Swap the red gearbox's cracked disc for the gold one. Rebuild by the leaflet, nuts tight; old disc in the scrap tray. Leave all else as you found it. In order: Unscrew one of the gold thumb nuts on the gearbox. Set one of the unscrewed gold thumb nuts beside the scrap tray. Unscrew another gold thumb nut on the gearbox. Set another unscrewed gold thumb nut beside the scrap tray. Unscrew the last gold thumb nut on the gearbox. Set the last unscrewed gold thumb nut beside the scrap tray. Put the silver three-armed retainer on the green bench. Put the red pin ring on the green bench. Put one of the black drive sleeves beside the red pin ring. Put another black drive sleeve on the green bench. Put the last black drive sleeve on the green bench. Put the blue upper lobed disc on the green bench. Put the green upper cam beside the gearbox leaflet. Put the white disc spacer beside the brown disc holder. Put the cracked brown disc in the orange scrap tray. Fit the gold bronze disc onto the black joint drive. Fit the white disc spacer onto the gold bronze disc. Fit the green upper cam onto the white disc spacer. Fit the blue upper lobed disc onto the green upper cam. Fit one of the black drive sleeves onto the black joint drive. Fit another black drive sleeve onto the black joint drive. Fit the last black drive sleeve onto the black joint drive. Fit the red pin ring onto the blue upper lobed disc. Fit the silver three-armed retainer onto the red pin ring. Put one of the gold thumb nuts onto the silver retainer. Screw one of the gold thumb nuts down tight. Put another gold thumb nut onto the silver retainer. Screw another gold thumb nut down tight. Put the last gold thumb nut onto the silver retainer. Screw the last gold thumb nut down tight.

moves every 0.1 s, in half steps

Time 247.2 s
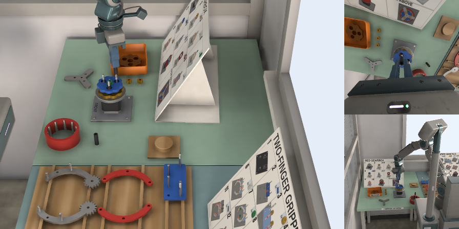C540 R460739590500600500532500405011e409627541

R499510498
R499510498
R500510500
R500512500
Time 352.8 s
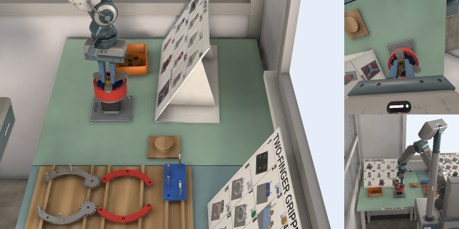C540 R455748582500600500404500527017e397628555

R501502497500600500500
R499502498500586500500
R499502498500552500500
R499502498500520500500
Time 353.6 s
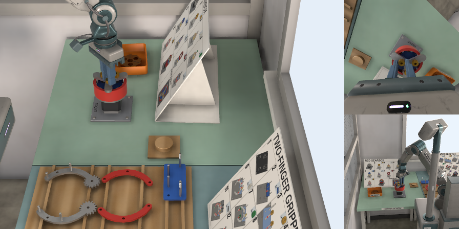C540 R455748582500600500437500578029e393630560

hold
hold
R500500500500494500500
R500500500500464500500
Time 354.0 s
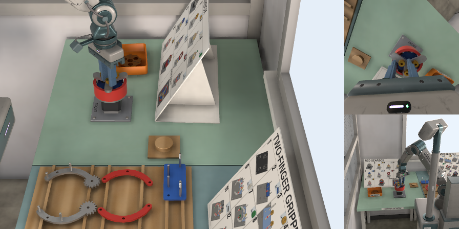C540 R455748582500600500434500575029e393630560

R500500500500430500500
R500498500500406500500
R500498500500394500500
R500498500499392498500
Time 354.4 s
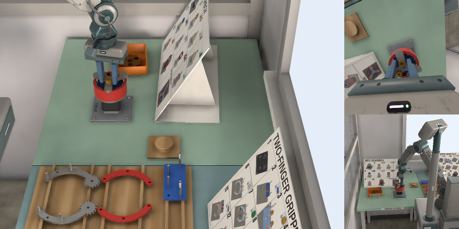C540 R455748582500600500401500513029e397628555

R500500500499392498500
R500500500500390500500
R502500499500390500500
R502498499500390500500
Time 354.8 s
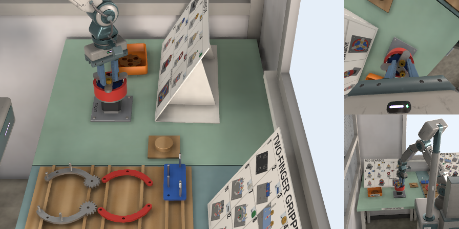C540 R455748582500600500422500437029e401627549

R500498500499390498500
R500500500499392498500
R500500500498392501500
R500500500498390501500
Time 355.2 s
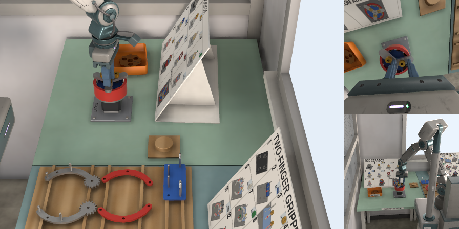C540 R455748582500600500492500400029e406627543

R500500500500390500500
R499500498499392498500
R499500498499392498500
R500500500498390501500
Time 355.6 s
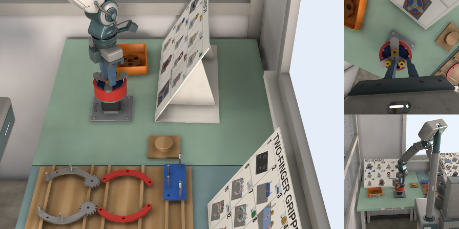C540 R455748582500600500567500426029e410627538

R500500500498390501500
R500500500500390500500
R500498500499392498500
R500498500499392498500
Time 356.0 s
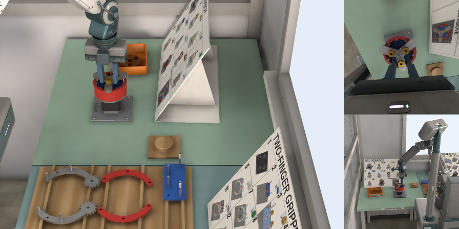C540 R455747583501600500600499498029e415628532

R500500500500390500500
R499500498498390501500
R500500500500392500500
R500500500500392500500
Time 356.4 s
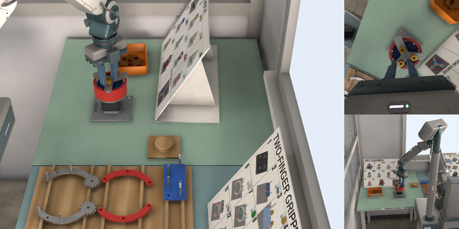C540 R455747583500600500570500571029e420631526

R500500500499390498500
R500500500499390498500
R499500498498390501500
R500500500498392501500e533526464
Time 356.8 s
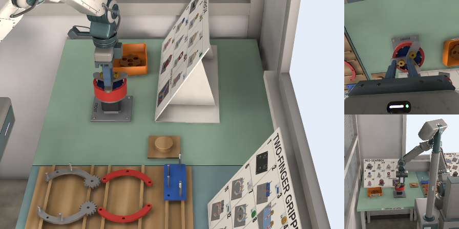C540 R455747583500600500495500600029e426634519

R500500500500392500500
R500500500500390500500
R500500500500392500500
R500500500500400500500
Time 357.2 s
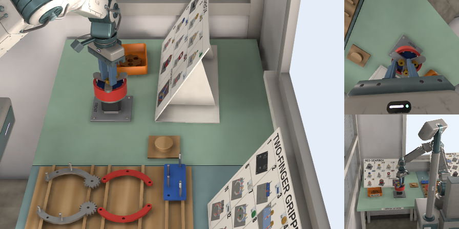C540 R455747583500600500425500566029e433640512

R500500500500414500500
R500500500500448500500
R500500500500482500500
hold
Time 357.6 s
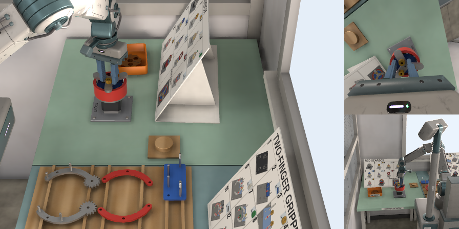C540 R455747583500600500408500539029e436644509

R499500498500500500500
hold
R500500500500500500481
hold
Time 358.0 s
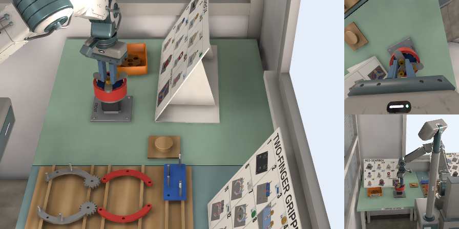C540 R455747583500600500408500539017e436643509

hold
hold
R500500500500506500500
R500500500500536500500
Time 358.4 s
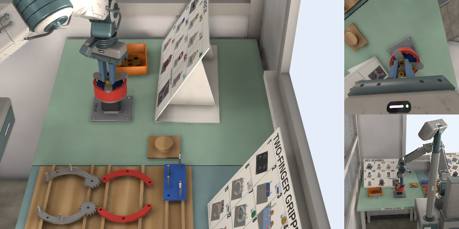C540 R455747583500600500410500543017e435643509

R500500500500570500500
R500500500500594500500
R500500500500606500500
R500500500500610500500
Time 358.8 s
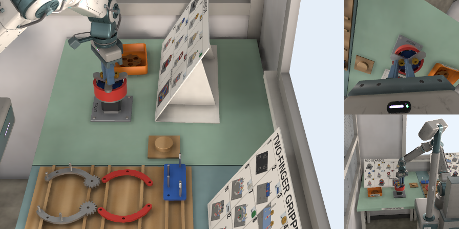C540 R455747583500600500460500592017e431638514

R500500500502610499500
R500500500502608499500
R500500500502608499500
R501500502500610500500
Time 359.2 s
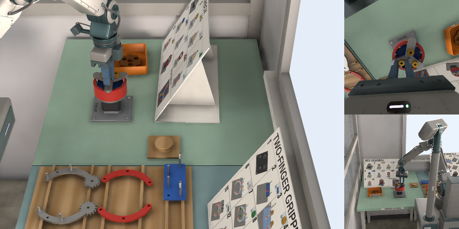C540 R455747582500600500539500592017e425633521

R501500502502610499500
R501500502502610499500
R501500502502608499500
R501500502502608499500
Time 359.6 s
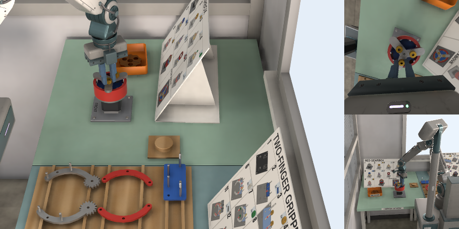C540 R455747582500600500594500535017e419630527

R502500504502610499500
R502500504502610499500
R502500504502610499500
R502500504502610499500
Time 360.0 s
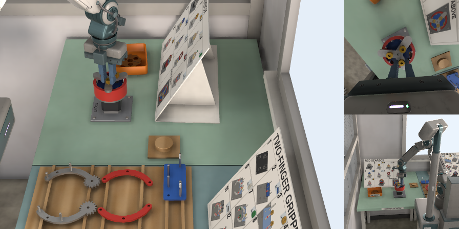C540 R455748582500600499589500455017e414628533

R502500504502608499500
R502500504502608499500
R504500503502610499500
R504500503502610499500
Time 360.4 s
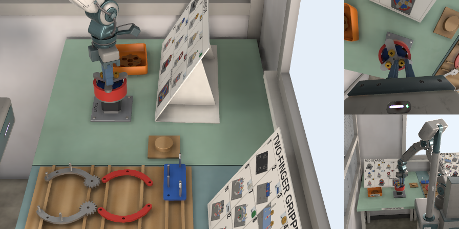C540 R455748582499600499529499404017e409627539

R504500503504610498500
R504500503504610498500
R503500501502608499500
R503502501502608499500
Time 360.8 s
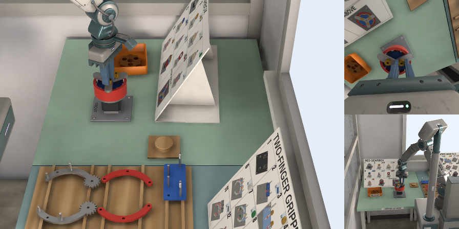C540 R455748582500600500450500413017e405627545

R503502501502610499500
R503502501502610499500
R502502499502610499500
R502502499502610499500
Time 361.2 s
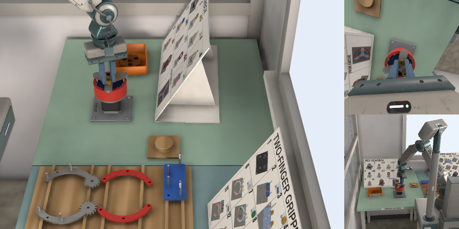C540 R455748582500600500403500477017e400627550

R502502499500608500500
R502502499500608500500
R502502499501608502500
R500502500501600502500
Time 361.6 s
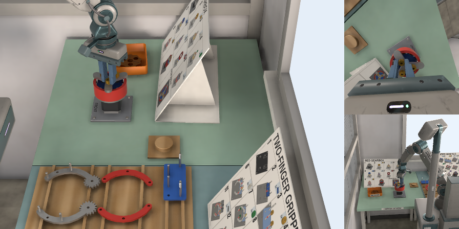C540 R455748582500600500416500554017e396629557

R500502500500586500500
R500502500500552500500
R500502500500520500500
hold
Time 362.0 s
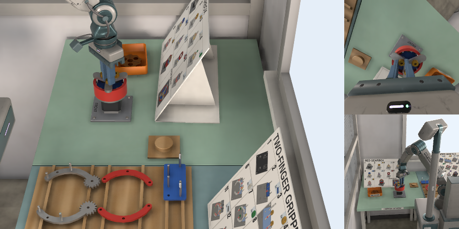C540 R455748582500600500438500578017e393630560

hold
R500502500500498500512
hold
hold
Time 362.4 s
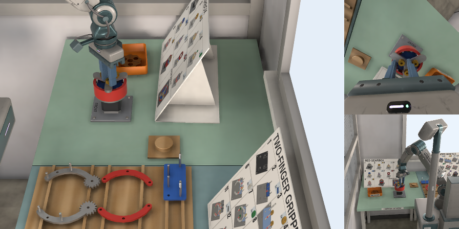C540 R455748582500600500437500578029e393630560

hold
R499500498500494500500
R499500498500464500500
R500500500500430500500
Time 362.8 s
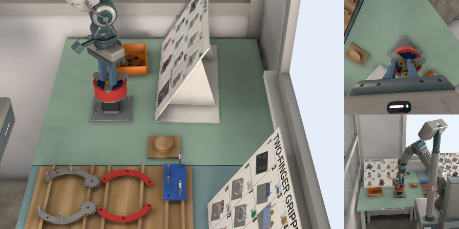C540 R455748582500600500424500565029e394630559

R502498499499406498500
R500498500499396498500
R500500500500392500500
R500500500500390500500
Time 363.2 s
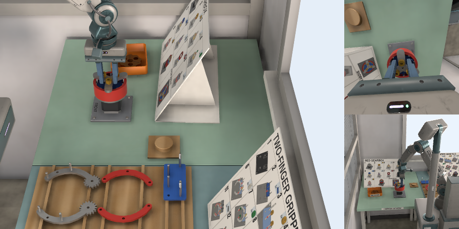C540 R455748582500600500400500493029e398628553

R502498499500390500500
R499498498499390498500
R500500500499390498500
R500500500498392501500
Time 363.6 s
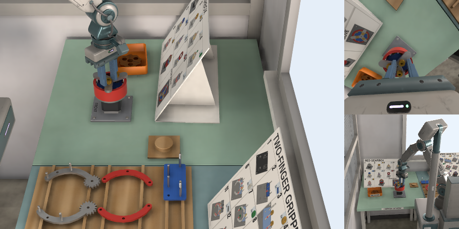C540 R455748582501600500437500423029e402627547

R500500500498392501500
R500500500500390500500
R500500500500390500500
R500500500500392500500
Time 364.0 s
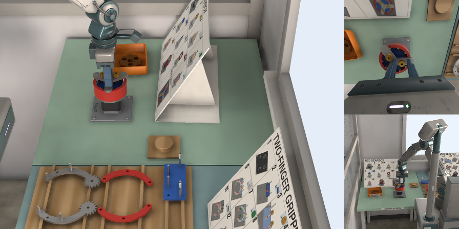C540 R455748582500600500513500401029e407627542

R500500500499392498500
R499500498499390498500
R499500498498390501500
R500500500498390501500
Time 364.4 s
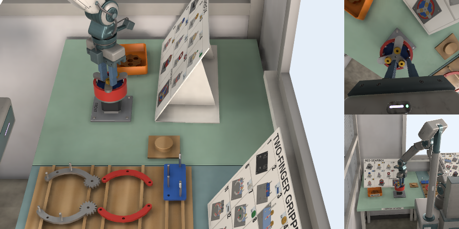C540 R455748582500600500581500441029e412628536

R500500500500392500500
R500500500499392498500
R502500499499390498500
R500500500500390500500
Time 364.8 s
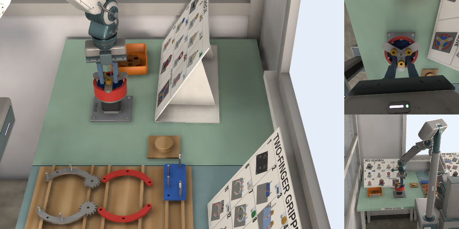C540 R455748583500600500598500519029e417629530

R500500500498392501500
R500500500499392498500
R500500500500390500500
R499500498498390501500
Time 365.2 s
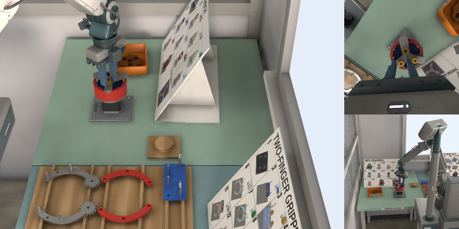C540 R455748583500600500554500584029e422632524

R500500500500390500500
R500500500500390500500e531522465
R500500500500392500500
R502500499500392500500
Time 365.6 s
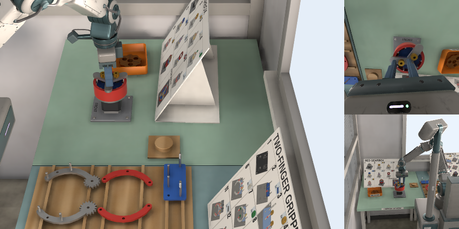C540 R455748583500600500476500597029e428636517

R500500500499390498500
R500500500499392498500
R500500500500400500500
R500502500498414501500
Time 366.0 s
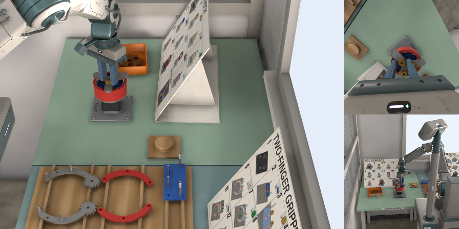C540 R455748583500600500415500553029e434642511

R500500500498448501500
R500500500500482500500
hold
hold
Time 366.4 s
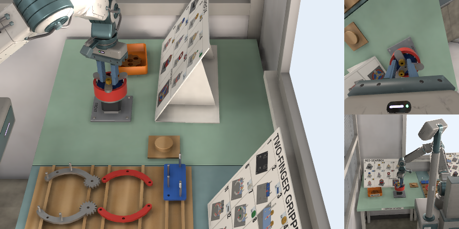C540 R455748583500600500408500539029e436644510

R500500500500500500481
hold
hold
hold
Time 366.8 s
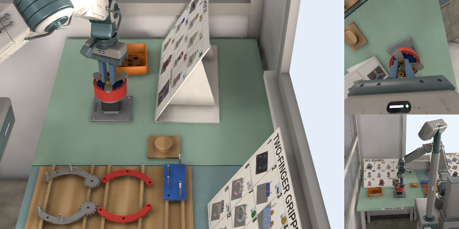C540 R455748583500600500408500539017e436644510

R500500500500506500500
R500500500500536500500
R500500500500572500500
R500500500500594500500
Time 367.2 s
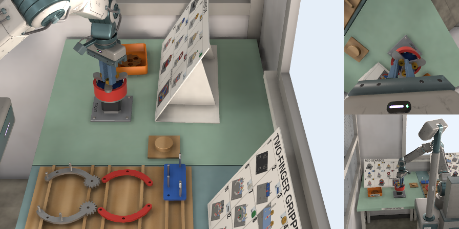C540 R455748583500600500428500569017e434641512

R499500498502604499500
R500500500502608499500
R500500500500610500500
R500500500501610502500
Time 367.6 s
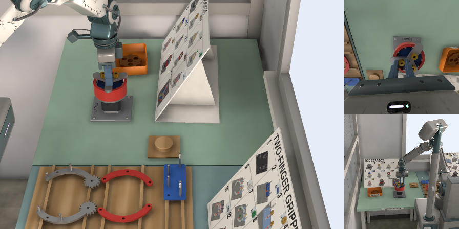C540 R455748582500600500499500600017e428636518

R498500501503610501500
R498500501502610499500
R499500503500608500500
R499500503500608500500
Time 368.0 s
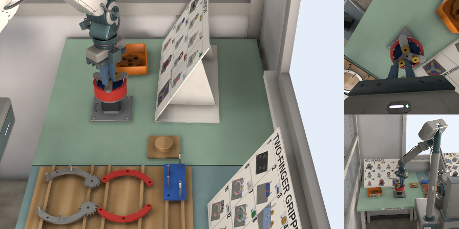C540 R455748582500600500572500569017e422632524

R499500503502610499500
R499500503502610499500
R502500504502610499500
R502500504502608499500
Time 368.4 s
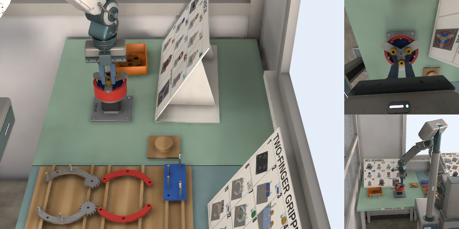C540 R455748582500600499600500494017e417629531

R502500504502608499500
R502500504502610499500
R503500505502610499500
R503500505502610499500
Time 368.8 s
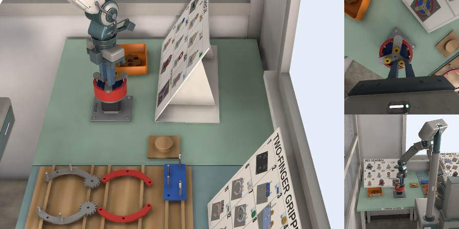C540 R455748582500600499564500424017e412628537

R504500503502610499500
R504500503504608498500
R504500503502608499500
R504500503502610499500
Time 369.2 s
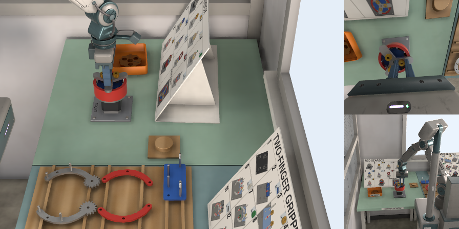C540 R455748582500600500489500401017e407627542

R504500503502610499500
R504500500502610499500
R504500500502608499500
R504500500502608499500
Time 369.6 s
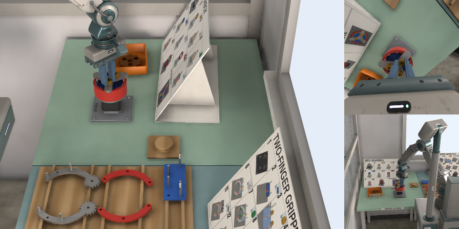C540 R455748582500600500420500440017e402627548

R502500499502610499500
R502500499502610499500
R502500499500610500500
R502500499500610500500
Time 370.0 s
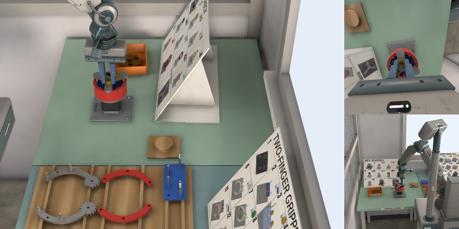C540 R455748582500600500401500517017e398628554

R501500497500610500500
R501500497500602500500
R499500498500588500500
R500500500500554500500
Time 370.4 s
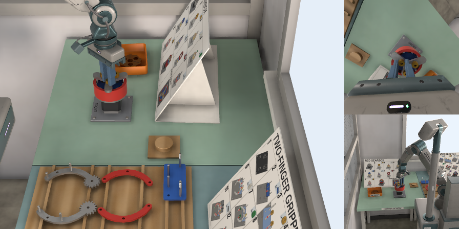C540 R455748582500600500434500575017e393630560

R500502500500520500500
hold
hold
R500502500500500500512
hold
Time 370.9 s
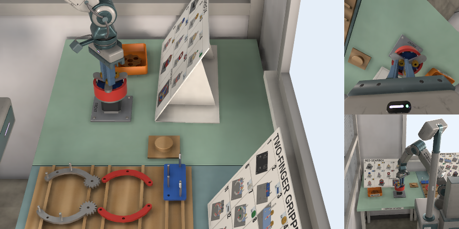C540 R455748582500600500437500578028e393630560

hold
hold
R499492498
R500480500
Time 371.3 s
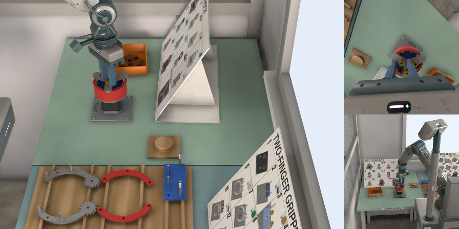C540 R455747582500600500437500578029e393630560

R500464500
R499452498500496500500
R499448498500472500500
R500448500500434500500
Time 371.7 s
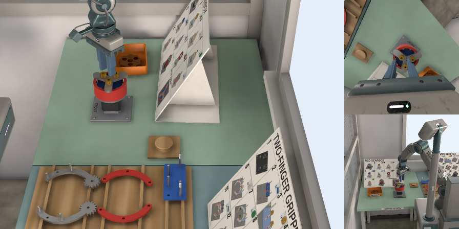C540 R455738582500600500426500567029e390626556

R496452497500406500500
R490456490499398498500
R476464477499396498540
R459474463498396501540
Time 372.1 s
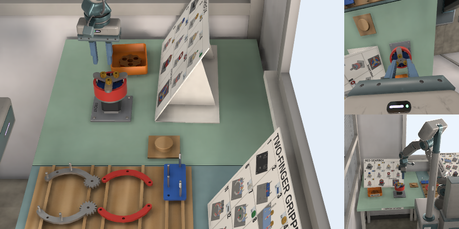C540 R452729579501600500400501498044e388620545

R446480452498398501540
R439484447500398500540
R435484444499396498540
R435484444497396499540
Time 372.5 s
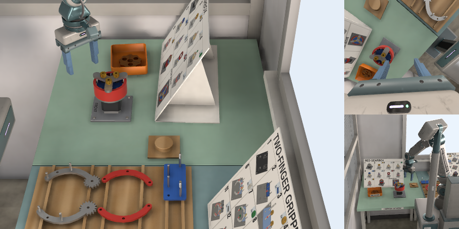C540 R438725567501600500430501429069e381613530

R438486445498398501540
R438486445498400501530
R447488454498414501500
R462490468500440500500
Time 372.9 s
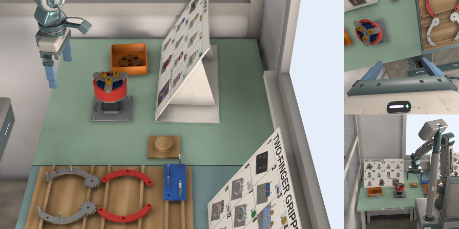C540 R426722557501600500490501401110e371609516

R481496483498466501500
R493498492498486501500
hold
hold
